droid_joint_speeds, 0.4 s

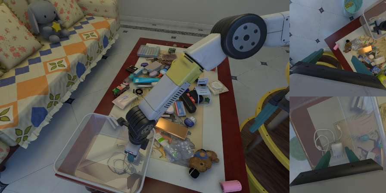R joints 28 87 16 49 -45 40 57, 724 -391 566, 8 -11 -99, -79 -61 0, 57. L joints -32 34 -1 109 -11 42 40, 505 -91 920, 0 0 -100, 0 -100 0, 110. Camera 838 -101 1243, -34 -60 -72, -87 50 0

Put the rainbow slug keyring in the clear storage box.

[0.06, -0.60, -0.02, 0.65, 0.01, -0.01, 0.22, 0.53, 0.00, 0.00, 0.00, 0.00, 0.00, 0.00, 0.00, 0.00]
